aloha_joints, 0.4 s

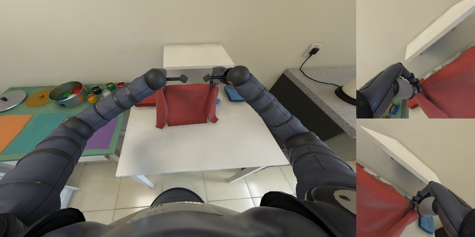R joints 46 41 -38 108 24 -73 43, 642 -225 268, 34 0 -94, 94 0 34, 0, tips 15 41 125, 22 53 126, 2 49 125, -12 47 122, -27 49 110. L joints 63 19 -63 99 14 -85 62, 641 34 268, 33 0 -94, -94 0 -33, 0, tips 15 -37 125, 21 -50 125, 6 -50 126, -12 -47 122, -28 -49 110. Torso joints 739. Base. Camera 124 -5 662, 60 -4 -80, -7 -100 0
[1.092, 0.339, -1.094, 1.730, 0.249, -1.478, 1.084, 0.00, 0.015, -0.037, 0.125, 0.021, -0.050, 0.125, 0.006, -0.050, 0.126, -0.012, -0.047, 0.122, -0.028, -0.049, 0.110, 0.806, 0.711, -0.671, 1.880, 0.419, -1.279, 0.744, 0.00, 0.015, 0.041, 0.125, 0.022, 0.053, 0.126, 0.002, 0.049, 0.125, -0.012, 0.047, 0.122, -0.027, 0.049, 0.110, 0.739, 0.000, 0.000, 0.000]

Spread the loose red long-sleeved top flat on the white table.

[1.140, 0.385, -1.048, 1.766, 0.248, -1.467, 1.044, 0.00, 0.020, -0.077, 0.103, 0.018, -0.027, 0.113, 0.005, -0.037, 0.119, -0.012, -0.047, 0.122, -0.028, -0.049, 0.110, 0.888, 0.658, -0.673, 1.889, 0.373, -1.317, 0.755, 0.00, 0.021, 0.079, 0.104, 0.019, 0.028, 0.114, 0.005, 0.039, 0.119, -0.012, 0.048, 0.122, -0.027, 0.049, 0.110, 0.739, 0.000, 0.000, 0.000]
